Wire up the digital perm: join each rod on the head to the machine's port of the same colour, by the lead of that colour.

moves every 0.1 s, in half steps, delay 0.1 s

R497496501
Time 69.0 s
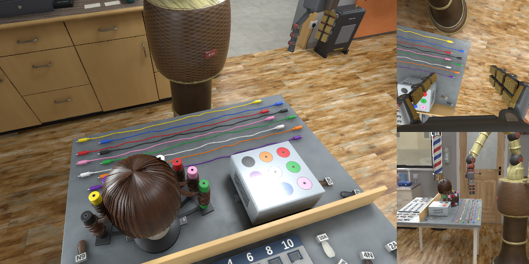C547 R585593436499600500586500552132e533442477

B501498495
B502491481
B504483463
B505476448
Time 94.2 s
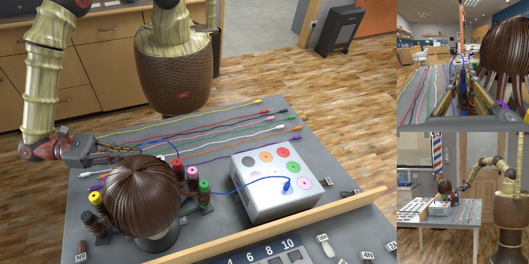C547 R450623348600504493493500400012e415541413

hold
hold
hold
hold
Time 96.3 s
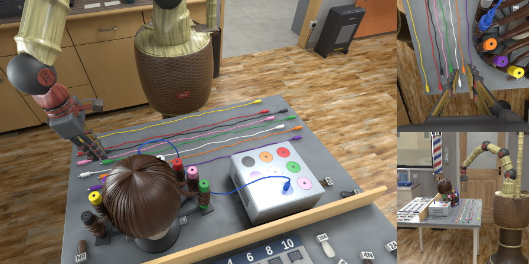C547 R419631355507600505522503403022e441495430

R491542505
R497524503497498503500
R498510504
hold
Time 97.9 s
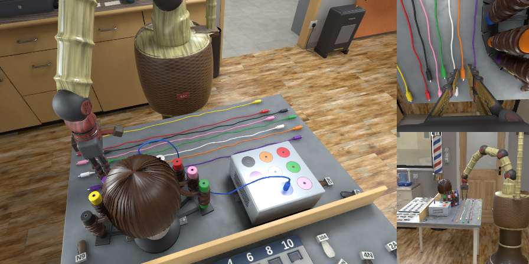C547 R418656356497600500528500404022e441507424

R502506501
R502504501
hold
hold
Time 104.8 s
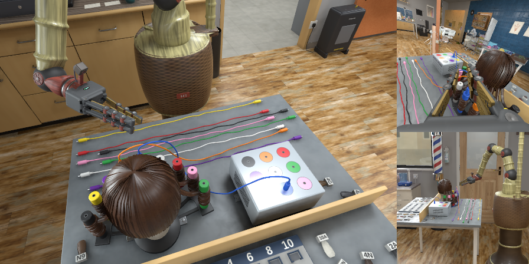C547 R453603361589524461469470410022e426501440

R619502542460410544500
R613508540455410540500
R610512538453408535500
R608514538451408530500
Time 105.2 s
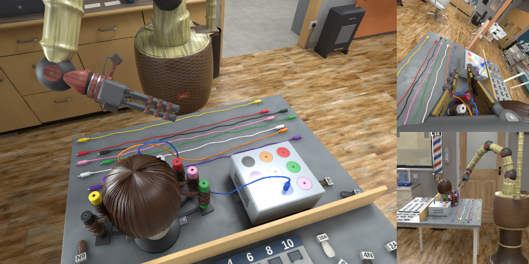C547 R477604369586551508538447424022e443495436

R606516537451408525500
R604520536450408521500
R602522535452408517500
R602524535452408513500
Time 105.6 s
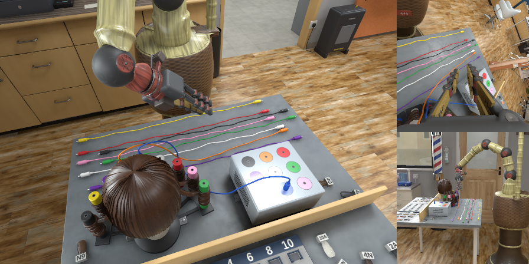C547 R500608376558574536581443487022e463491435

R601526537452408511500
R603530540454408507500
R604532541455406505500
R606538541456406502500
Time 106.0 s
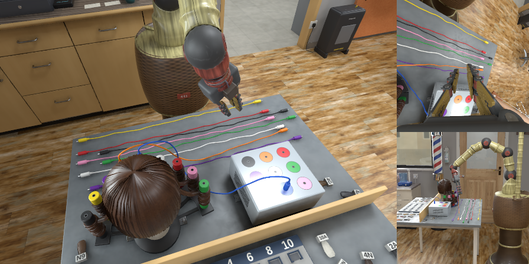C547 R521614383525590536569458559022e482489441

R608542542457406500500
R609548545460410499500
R609550545465418496500
R602552542473432498500
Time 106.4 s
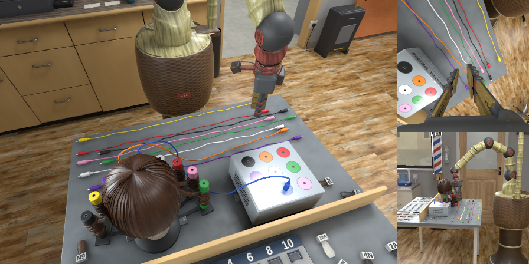C547 R545624391504599516512484598022e498489451

R590550535480452496500
R571548527488472497500
R553540519494488498500
R536532513
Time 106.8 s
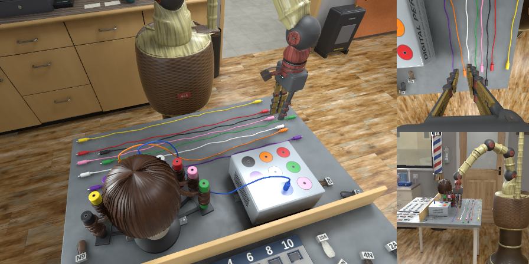C547 R565635399501600501473499596022e510494455

R522524509
R510516506
R505506504
hold
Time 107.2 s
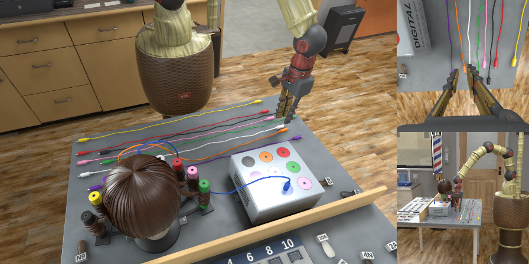C547 R571641400502600501472500596022e515498454

R497498501
hold
hold
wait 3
R493496501
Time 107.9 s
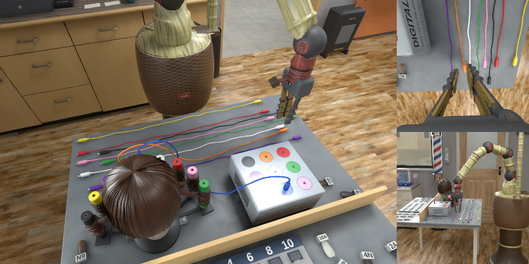C547 R571641400502600501472500596022e515499453

hold
Re497512503
hold
hold
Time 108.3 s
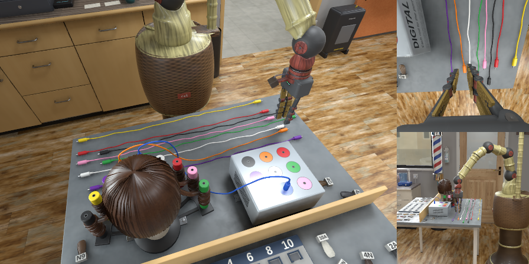C547 R571641400502600501473500596022e514499454

R509504504500498500478
R522514509
R534522512500496500500
R540526512499496497500
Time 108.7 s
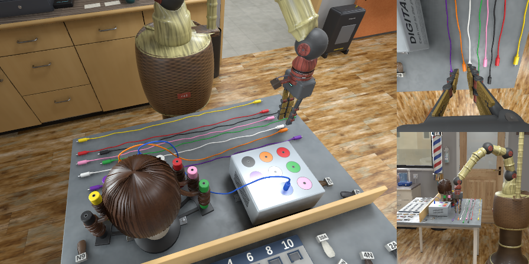C547 R574644401502600501471499596022e516500453

R543526516499494497500
R543526516499494497500
R540528514
R536530513501496498500
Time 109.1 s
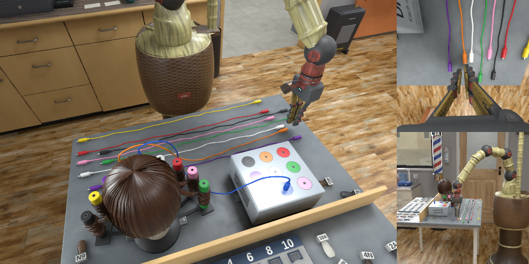C547 R583650404502600501468500595002e523506453

R522530509
R507528505
R491522501
R483514495
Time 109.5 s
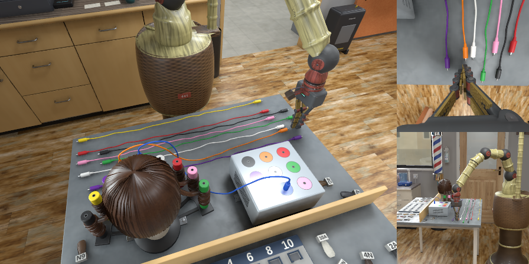C547 R588657405502600501466500594000e528512451

R475506492
R470500490
R468496489
R467496491
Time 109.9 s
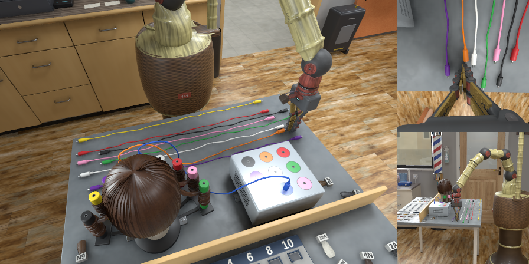C547 R583659403503600501466500594000e526512450

R467496491
R468496489
R473488491
R478478495499500502522
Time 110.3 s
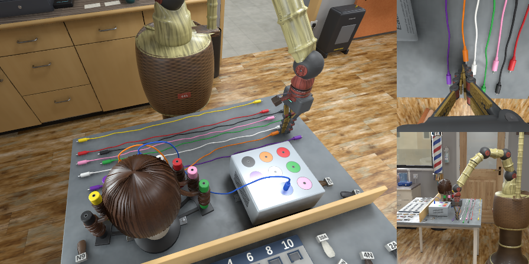C547 R576659401503600501466500594000e523511449

R480464496
R477456497
R467452495
R459456494
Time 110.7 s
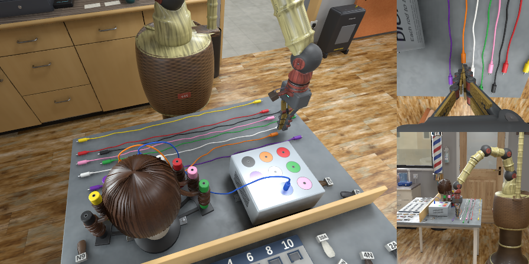C547 R572652400502600501466500594000e519506450

R455458493
R455460493500500500500
R461466495
R469472496
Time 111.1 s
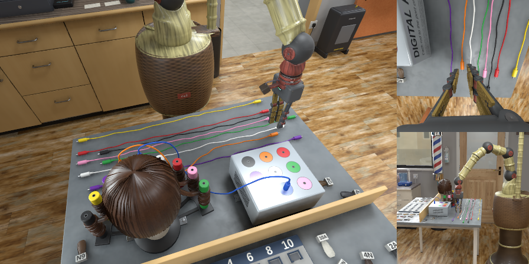C547 R563644398503600501466500594022e512499452

R484482498
R494492500
hold
hold
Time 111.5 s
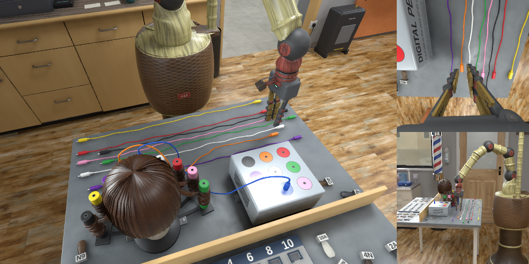C547 R560641398503600501466500594022e509497453

hold
R497510501
R498528499
R499548497500502500500
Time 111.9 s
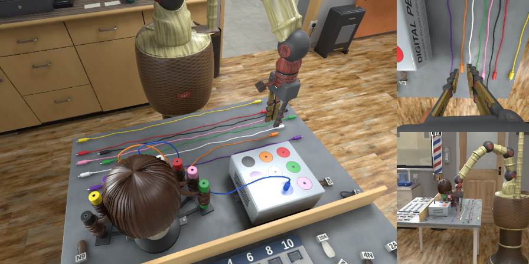C547 R560643398502600501466500594022e510497452

R502556494500504500500
R502554496
R500542500498502499500
R497526501
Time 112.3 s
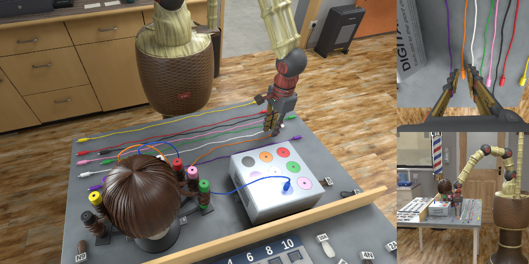C547 R561655397502600501468499595022e514504448

R497514501499500497478
R497506501
R497504501500500500500
hold
